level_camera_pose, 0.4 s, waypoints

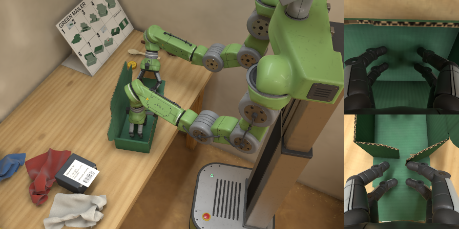R -84 1251 1125, -10 82 -57, -99 0 17, 30, tips 18 -29 146, 18 17 143, -18 15 142, -18 -16 143. L -117 1275 909, -1 100 1, -17 0 -99, 54, tips 19 35 147, 18 -35 146, -18 -35 147, -18 34 146. Base. Camera 2113, 2 79 61, 100 -2 0
R479813531490582443401500517030t500500500i500500500m500500500r500500500 L471819477499600501483500401054t500500500i500500500m500500500r500500500 B500500500

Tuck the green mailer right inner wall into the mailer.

R478813529490582443401500517069t500492502i500533504m500522504r500478504 L471823477500600500483500401064t500501500i500491503m500494501r500503502
